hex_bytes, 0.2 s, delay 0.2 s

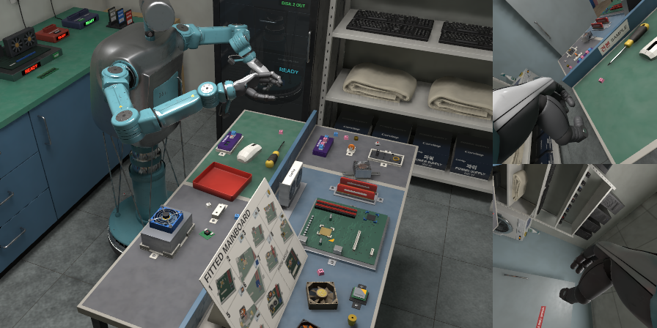R 103 779 1523, 91 9 -40, 40 -42 81, 45, tips 15 17 124, 21 77 125, 4 77 125. L 69 1015 1988, 0 100 0, -92 0 39, 13, tips 17 -27 106, 17 -67 108, 6 -44 74. Base. Camera 1987, 1 58 82, 100 -1 0

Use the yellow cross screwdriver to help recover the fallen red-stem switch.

8B96E68CE9FEB36BD8868800800800800800800800800800800800800800800800DD6800800800800800800800800800800800800
